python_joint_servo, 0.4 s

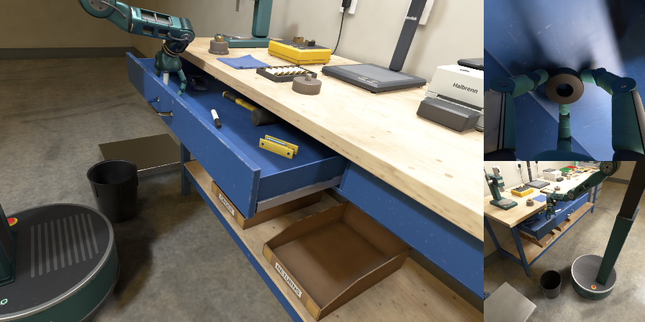R joints 0 41 39 34 -101 60, 546 60 763, 0 0 -100, 50 -87 0, 54, tips 0 -36 152, 31 18 153, -30 18 153. Torso joints 674. Camera 194 -991 1138, 48 71 -51, 85 -52 9
arm.servo_j([0.003, 0.713, 0.686, 0.600, -1.761, 1.050])
arm.gripper.move(0.054)
arm.move_thumb(0.000, -0.036, 0.152)
arm.move_index(0.031, 0.018, 0.153)
arm.move_middle(-0.030, 0.018, 0.153)
torso.move(0.674)

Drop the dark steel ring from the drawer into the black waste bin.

arm.servo_j([0.003, 0.711, 0.690, 0.601, -1.763, 1.052])
arm.gripper.move(0.034)
arm.move_thumb(0.000, -0.007, 0.141)
arm.move_index(-0.005, -0.002, 0.133)
arm.move_middle(0.005, -0.002, 0.133)
